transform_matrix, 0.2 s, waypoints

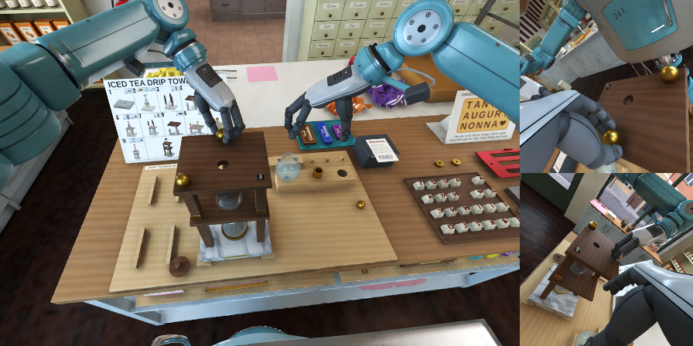R 466 -159 1122, 0 1 -100, 26 97 0, 90, tips 15 -7 124, 23 96 127, 7 100 125. L 505 38 1108, -1 -2 -100, 64 77 -2, 24, tips 15 -28 124, 24 -66 125, 7 -67 125. Base. Camera 119 -7 1437, 63 -6 -78, -10 -100 0
right matrix: -0.966 0.260 -0.003 0.466 0.260 0.966 0.005 -0.159 0.004 0.004 -1.000 1.122; gripper: 0.090; thumb: 0.015 -0.007 0.124; index: 0.023 0.096 0.127; middle: 0.007 0.100 0.125
left matrix: -0.768 0.640 -0.009 0.505 0.640 0.768 -0.017 0.038 -0.003 -0.019 -1.000 1.108; gripper: 0.024; thumb: 0.015 -0.028 0.124; index: 0.024 -0.066 0.125; middle: 0.007 -0.067 0.125
base: 0.000 0.000 0.000

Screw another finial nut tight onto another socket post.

right thumb: 0.015 -0.006 0.124; index: 0.024 0.100 0.125
left matrix: -0.955 0.297 -0.002 0.504 0.297 0.955 -0.019 0.037 -0.003 -0.019 -1.000 1.108; gripper: 0.029; thumb: 0.015 -0.025 0.124; index: 0.024 -0.068 0.125; middle: 0.007 -0.070 0.125
base: -0.001 0.000 0.000
